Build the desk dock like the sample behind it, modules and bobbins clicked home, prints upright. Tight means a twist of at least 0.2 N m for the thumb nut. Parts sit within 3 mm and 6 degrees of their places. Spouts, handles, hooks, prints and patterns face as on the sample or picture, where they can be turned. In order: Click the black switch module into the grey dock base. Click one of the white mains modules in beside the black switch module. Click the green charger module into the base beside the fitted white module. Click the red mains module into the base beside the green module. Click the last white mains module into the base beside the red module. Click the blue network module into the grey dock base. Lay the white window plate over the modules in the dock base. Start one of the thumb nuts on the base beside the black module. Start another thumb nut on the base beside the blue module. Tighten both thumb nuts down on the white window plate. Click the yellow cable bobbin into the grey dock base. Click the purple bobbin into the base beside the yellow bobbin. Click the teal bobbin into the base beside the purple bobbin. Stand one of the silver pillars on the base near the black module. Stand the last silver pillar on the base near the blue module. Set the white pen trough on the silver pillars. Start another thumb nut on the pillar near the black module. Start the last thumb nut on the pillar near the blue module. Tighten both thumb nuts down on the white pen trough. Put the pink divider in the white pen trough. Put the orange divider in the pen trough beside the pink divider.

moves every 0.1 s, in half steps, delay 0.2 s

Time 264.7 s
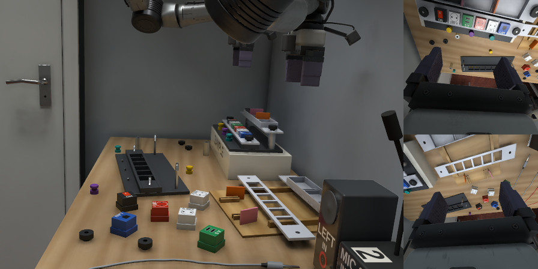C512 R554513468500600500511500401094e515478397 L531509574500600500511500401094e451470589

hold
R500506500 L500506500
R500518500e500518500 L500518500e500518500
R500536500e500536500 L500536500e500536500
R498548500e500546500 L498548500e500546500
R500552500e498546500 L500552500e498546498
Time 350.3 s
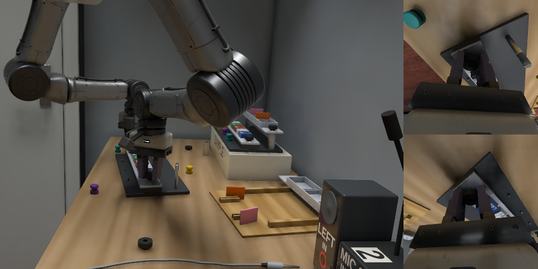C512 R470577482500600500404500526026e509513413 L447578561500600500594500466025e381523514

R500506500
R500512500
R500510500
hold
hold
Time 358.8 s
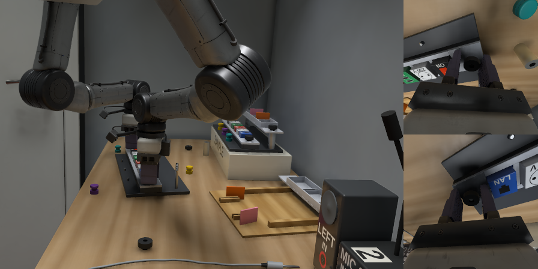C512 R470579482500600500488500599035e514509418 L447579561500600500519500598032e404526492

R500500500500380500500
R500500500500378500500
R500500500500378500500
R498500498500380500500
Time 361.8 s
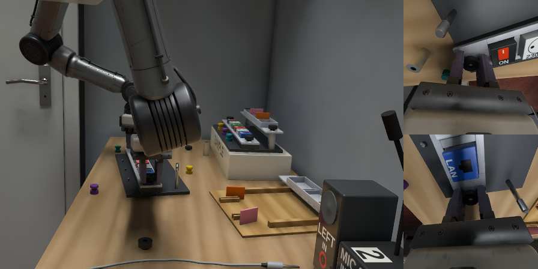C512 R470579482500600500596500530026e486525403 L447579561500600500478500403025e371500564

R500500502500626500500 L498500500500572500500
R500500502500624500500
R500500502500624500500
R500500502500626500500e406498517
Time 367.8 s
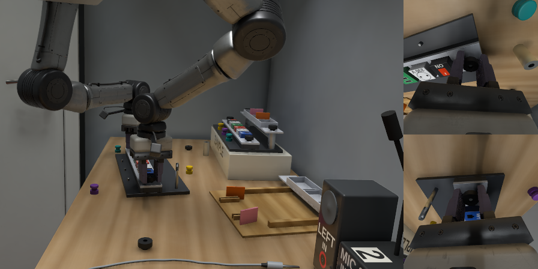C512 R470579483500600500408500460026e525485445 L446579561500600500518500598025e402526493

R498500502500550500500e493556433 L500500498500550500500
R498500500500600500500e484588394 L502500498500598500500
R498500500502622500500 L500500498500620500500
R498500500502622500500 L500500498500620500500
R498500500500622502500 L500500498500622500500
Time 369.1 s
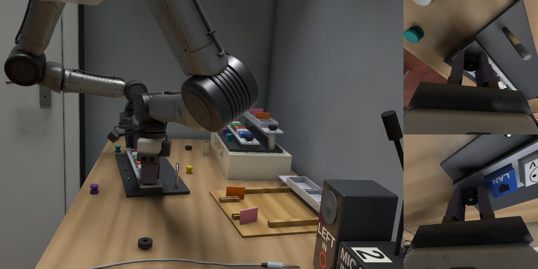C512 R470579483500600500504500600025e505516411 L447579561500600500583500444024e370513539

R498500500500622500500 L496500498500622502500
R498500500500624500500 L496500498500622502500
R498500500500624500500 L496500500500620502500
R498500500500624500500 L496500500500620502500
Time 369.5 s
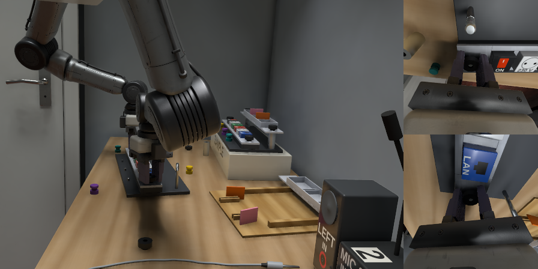C512 R470579483500600500587500550025e490524404 L447579561501600500500500400024e371503560

R498500500500624500500 L496500500500612502500
R498500500500624500500 L496500500500570500500
R498500500500622500500 L496500502500526500500
R498500500500622500500
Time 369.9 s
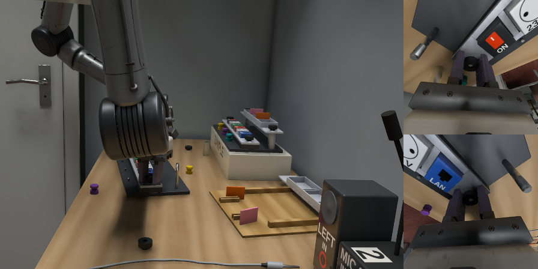C512 R470579483500600500593500463025e472529401 L447579561500600500424500435024e377493576

R498500500500624500500e408498517
R498500500500624500500
R498500500500624500500
R498500500500620500500e411484535
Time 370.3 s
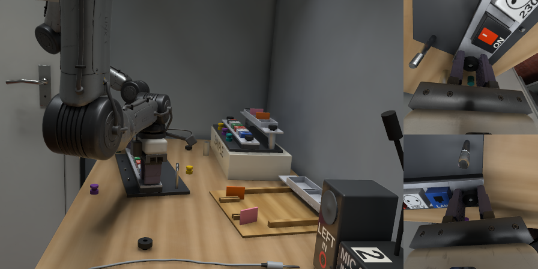C512 R470579483500600500540500408025e452530403 L447579561501600500417500444024e378491578

R498500500500618500500e429482535
R498500500500618500500e439480533 L496500502500500502500
R498500500500616500500e462486523
R498500500500578500500
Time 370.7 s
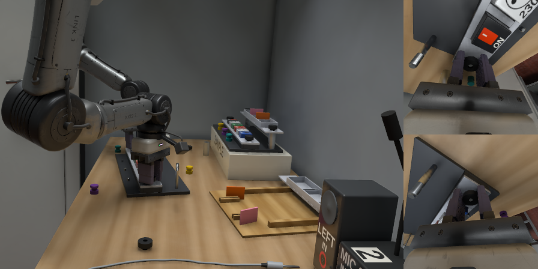C512 R470579483500600500445500417025e434527410 L447579561501600500417501444024e378491578

R498500500500534500500e494498504
hold
hold
R498500500500498500510 L496500502500500502510
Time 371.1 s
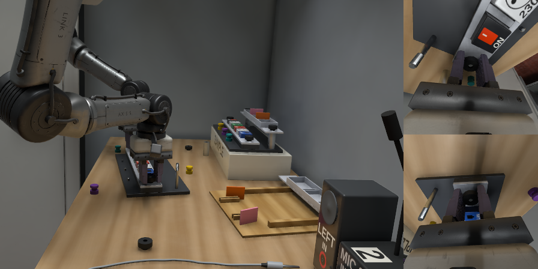C512 R470580483500600500408500460025e428524413 L447579561501600500417500444024e378491578

hold
hold
hold
hold
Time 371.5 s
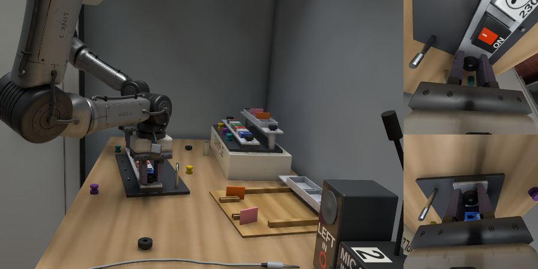C512 R470579483500600500409500460025e429525413 L447579561500600500417500444029e378491578

hold
R502500500500498500500 L502500500500496500500
R500500500500462500500 L500500500500462500500e486518477
R500500500500414500500 L500500498500416500500
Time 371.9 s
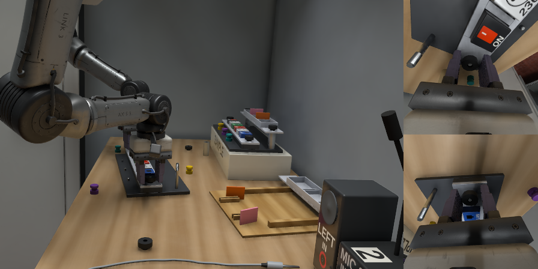C512 R470580483500600500409500460035e428525413 L446579561500600500417500444034e378491578

R502500496500388500500e583522460 L500500496500388500500
R502500498500382500500 L502500498502382500500
R500500500500382500500 L502500502502382500500
R498500500500382502500e594508475 L500500500500382500500e479552410
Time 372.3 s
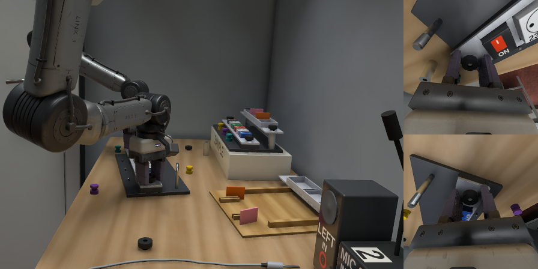C512 R470579483500600500441501419035e439528407 L446579561500600499456499410034e374497570

R500500500500384502500 L498500500500382500500
R502500498500382500500 L500502500500382500500
R502500500500382500500 L500502500502384500500
R500500500500382500500e594488501 L500500500502382500500
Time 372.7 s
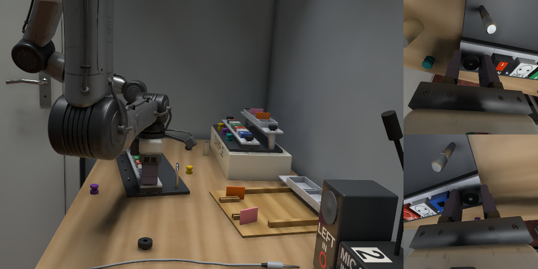C512 R470579483500600500523500403035e458530402 L446579561500600500541500409034e369507551

R500500500500384500500 L502500498500382500500
R502500500500382500500 L502500500500382500500
R500500502500382502500 L500500500502384500500
R500500502500384502500 L500500500502384500500
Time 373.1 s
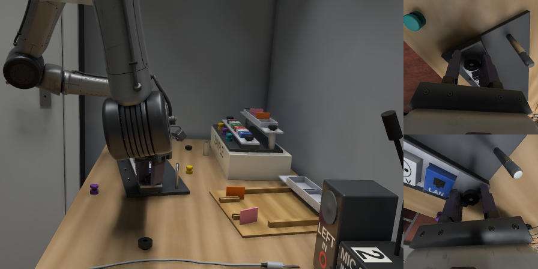C512 R470580482501600500584500446035e478527401 L446579561500600500593500462034e373517529

R500498500500384500500 L500500500500382500500
R500498500500382500500e576466530 L502500500500382500500
R500500500500382500500 L502500500500384500500
R502500502500386500465 L502500500502386502466e584508430
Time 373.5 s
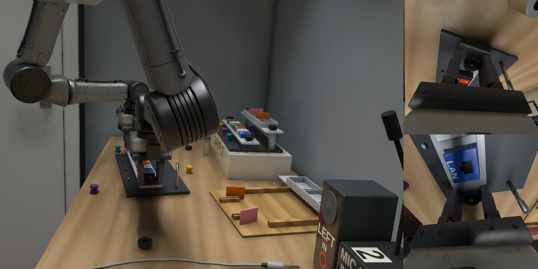C512 R470579483500600500592500540035e494522405 L446579561500600500583500556034e385524507

R500500500500422500500 L500500500502422502500
R500500502500468502500 L500500502502468500500
R498500500500494502500
L498500498500502500500
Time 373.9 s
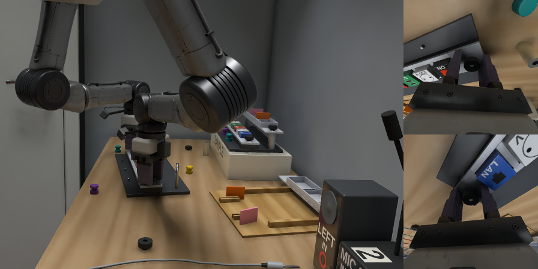C512 R471579483501600500539499592035e507515412 L446579561500600500521500598029e401526493

hold
hold
hold
R500500500500548500500 L498500500500550500500
R500500500500598500500 L498500500500598500500
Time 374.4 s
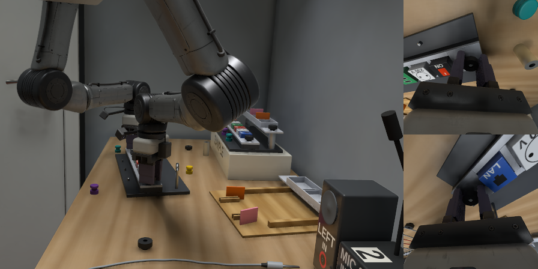C512 R470580483500600500536500593025e507515412 L447579561500600500518500598024e402526493

R498500500500618500500 L498500500500620500500e409490579
R498500500500618500500 L498500500500622500500
R498498500500618500500 L498500498500622500500
R498498500500618500500 L498500498500620500500
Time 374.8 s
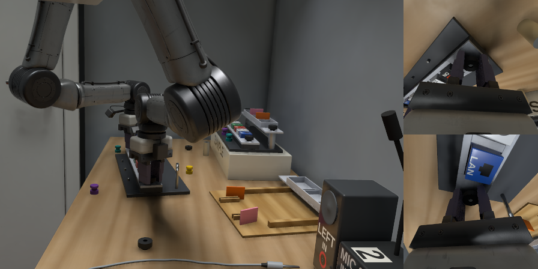C512 R470580483500600500580500560025e498520407 L447579561500600500567500574024e390525502

R498498500500620500500e423524484 L498500498500622500500e437464607
R498498500500620500500 L498500498500622500500
R498498500500618500500 L498500498500622500500
R498498500500618502500 L498500498500622500500
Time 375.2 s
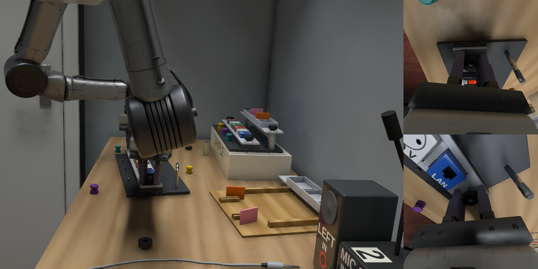C512 R470580483500600500597500477025e482526402 L447579561500600500600500496024e376520522

R498498500500618502500 L498500498500620500500
R498498500500620500500e411506509 L498500498500622500500
R498498500500620500500 L498500498500622500500
R498498500500616500500 L498500500500616500500
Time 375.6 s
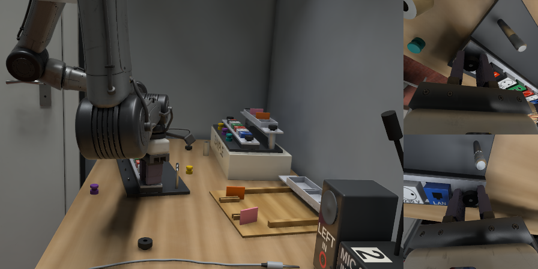C512 R471580483500600500546500411025e463530401 L447579561500600500561500421024e370511545

R500500500500490500500e508500499 L500500500500490500500
hold
R506500496
L500500500
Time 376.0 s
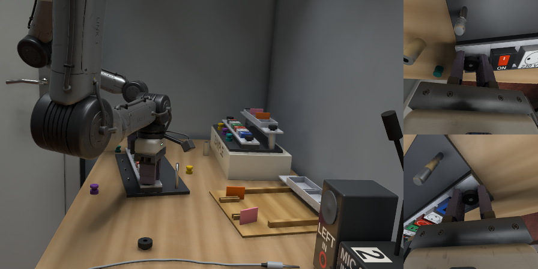C512 R470580483500600500483500401027e452530403 L447579561500600500500500400024e371504558

hold
hold
R502500500500508500500
R500500500500516500500
R500498500500516500500
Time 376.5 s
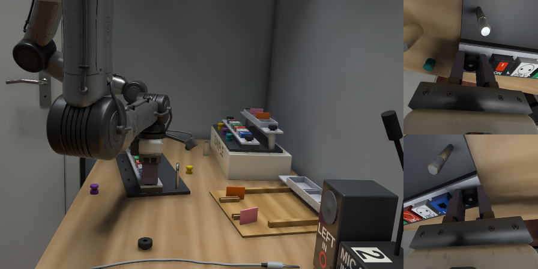C512 R470580483500600500509500400025e456530402 L447579561500600500526500403024e370506555

R500498500500512500500
hold
hold
hold
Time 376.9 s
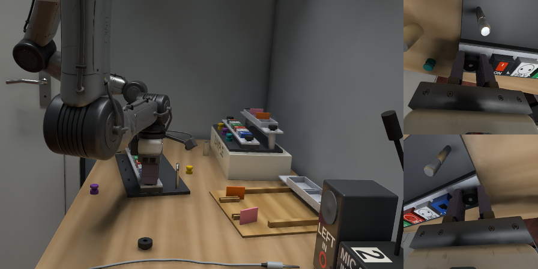C512 R470580483500600500504500400025e454530402 L447579561500600500526500403024e370506555

hold
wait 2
R502496500 L500500500500546500500
L498500500500592500500
L498500500500610500500
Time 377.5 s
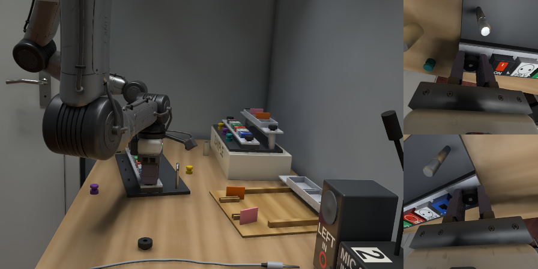C512 R470580483500600500503500400025e454530402 L447579561500600500526500403024e370506555

L498500500500612500500e523456570
L498500500500612500500
L498500500500606500500
L498500502500566500500
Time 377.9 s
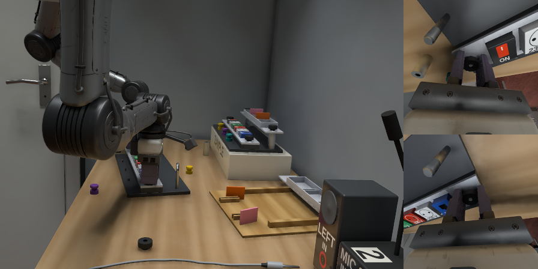C512 R470580483500600500502500400025e454530402 L447579561500600500464500407024e374497570

L498500502500524500500
hold
hold
L500500500
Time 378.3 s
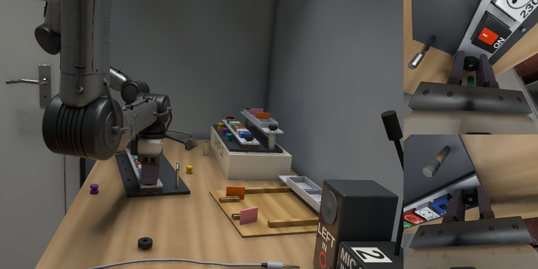C512 R470580483500600500502500400025e454530403 L447579561500600500417500444024e378492577

hold
hold
hold
L500500500500500500510
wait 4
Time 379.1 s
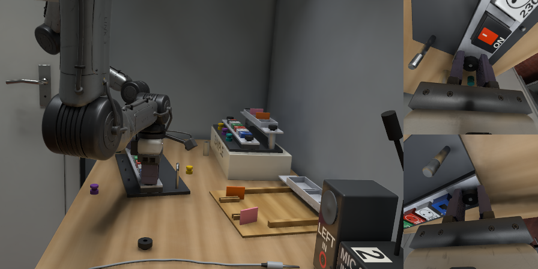C512 R470580483500600500502500400025e454530403 L447579561500600500417500444029e378492577

hold
L500500500500482500500
L500500500500438500500
L500500500500400500500
L500500498500384500500
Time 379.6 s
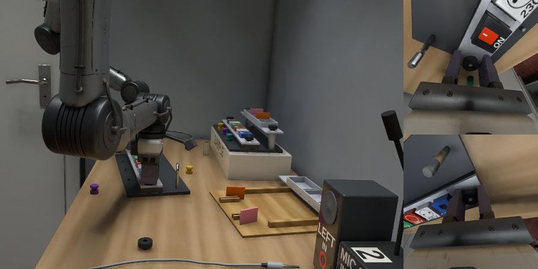C512 R470580483500600500502500400025e454530403 L446579561500600500418500443034e378492577

L502500500500382500500e470548421
L502500500500382500500
L500500500502384500500
L500500500502382500500
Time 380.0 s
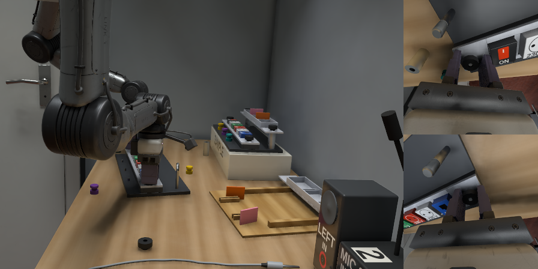C512 R470580483500600500502500400025e454530403 L446579561500600500476500403034e372500564

L502500500500382500500
L502502500500382500500
L502500500500382500500
L502500498500384500500
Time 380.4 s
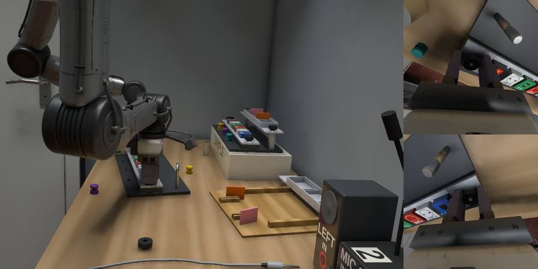C512 R470580483500600500502500400025e454530403 L446579561500600500568500426034e369511544

L502500500502384500500
L502500500502384500500
L502500500500382500500
L502500500500382500500
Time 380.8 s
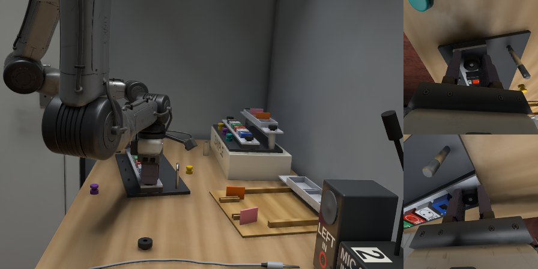C512 R470580483500600500502500400025e454530403 L446579561500600500600500504034e376520522

L502500500500382500500
L502500500502384502500e584514424
L504500500502402502466
L504500500502446500500
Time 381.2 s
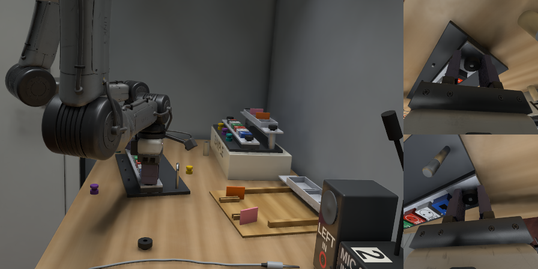C512 R470580483500600500502500400025e454530403 L446579561501600499561500580034e391526501

L502500502500484500500
hold
hold
hold
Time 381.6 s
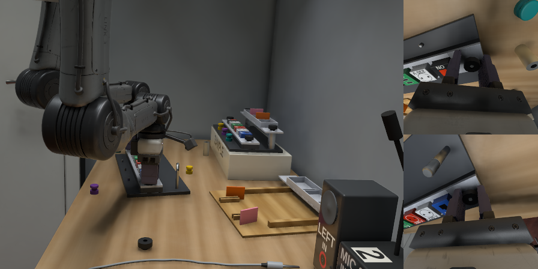C512 R470580483500600500502500400025e454530403 L446580560500600500519500598031e401527493

L502498498500500500500
hold
hold
L502498498500550500500
L502498498500598500500e423492560
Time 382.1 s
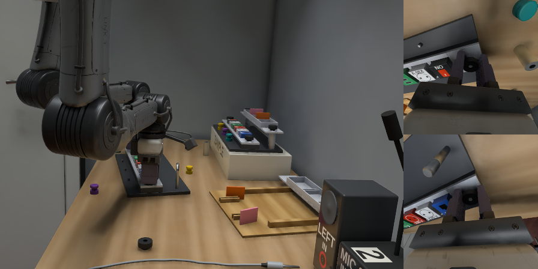C512 R470580483500600500502500400025e454530403 L446580561500600500519500598024e401527493

L502498498500618500500
L502498498500620500500
L502498496500622500500
L500498496500622500500e430470601
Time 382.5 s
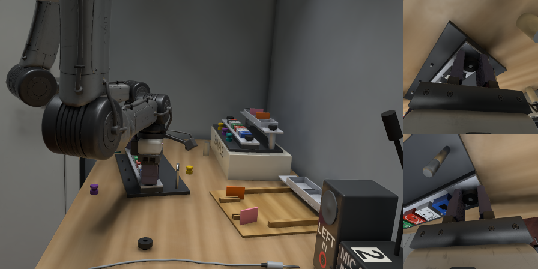C512 R470580483500600500502500400025e454530402 L446580561500600500567500574024e389525503

L500498496500620500500
L500498496500620500500
L498498496498622500500
L498498496498622500500
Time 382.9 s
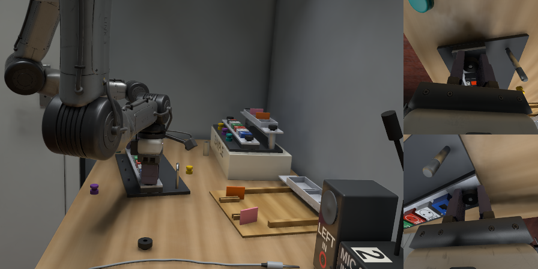C512 R470580483500600500502500400025e454530402 L447580561500600501599500485024e375520524

L498498496500622500500
L496498496500620500500
L496498498500620502500
L496498498500620502500
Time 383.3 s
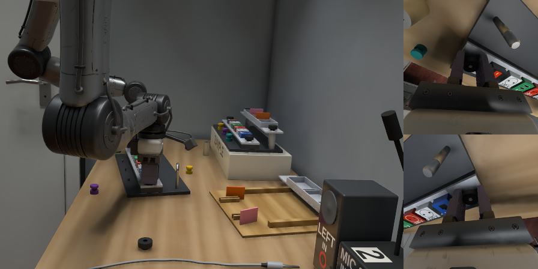C512 R470580483500600500502500400025e454530403 L447580561500600500551500414024e370510546

L496498498500620502500
L496498500500620502500
L496498500500622502500
L496498502500614502500
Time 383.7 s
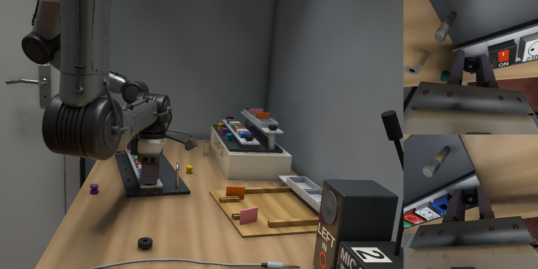C512 R470580483500600500502500400025e454530403 L447580561501600500478500402024e372500566

L496498502500572502500
L496498502502528502500
hold
hold
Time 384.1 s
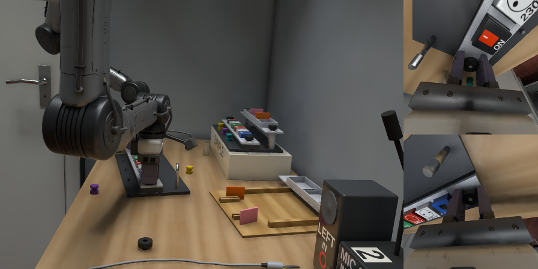C512 R470580483500600500502500400025e454530403 L447580560501600500418500443024e378492578

L496498504500500500510
hold
hold
hold
hold
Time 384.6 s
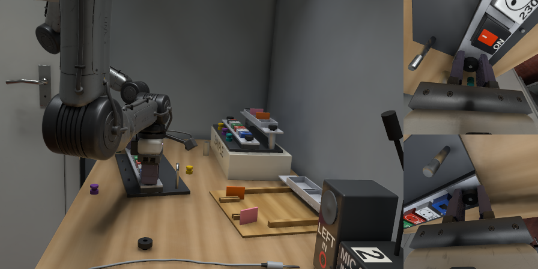C512 R470580483500600500502500400025e454530403 L447580560501600499417500444024e378491578

hold
L502500500500492500500
L502500500500452500500e484520473
L502500498500410500500
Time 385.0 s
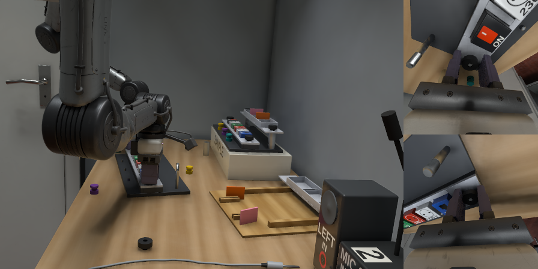C512 R470580483500600500502500400025e454530403 L446579561500600500417500444034e378491578

L500500498500386502500
L500500500500382502500
L500500500500382500500e474550418
L500500500502382500500
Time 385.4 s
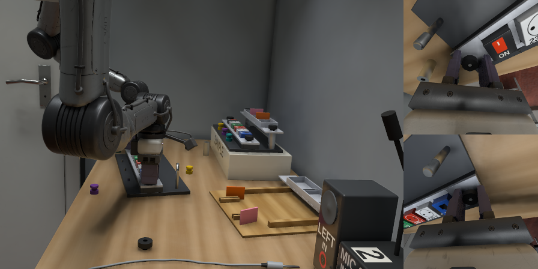C512 R470580483500600500502500400025e454530403 L446579561500600500459500409034e374497570

L502500500502382500500
L502500500500384500500
L500502500500382500500
L502502500500382500500
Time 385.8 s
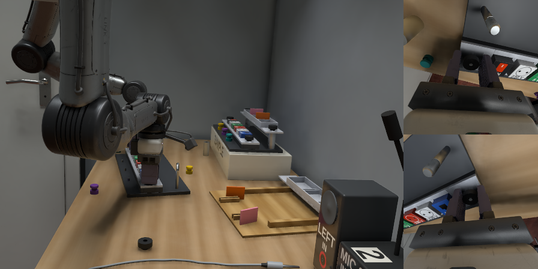C512 R470580483500600500502500400025e454530403 L446579561500600500544500410034e369508551

L502500500500382500500
L502500500502384500500
L502500500502384500500
L502500500500382500500
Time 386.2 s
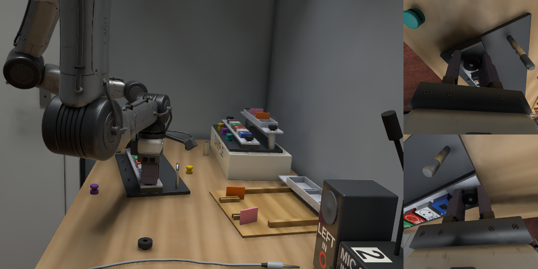C512 R470580483500600500502500400025e454530403 L446579561500600499597499476034e373518529

L502500500500382500500
L502500500500384502500
L502500500500384502500e581514420
L504500500502392500466
